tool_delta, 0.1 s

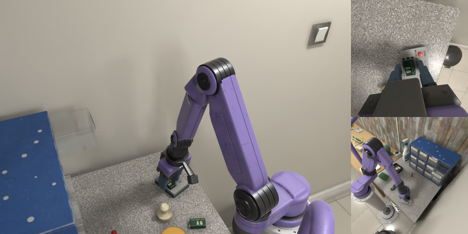R -13 842 760, -17 97 17, 71 0 70, 46. Camera 878, 1 61 79, 100 -1 0

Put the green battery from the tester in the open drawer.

R500500500
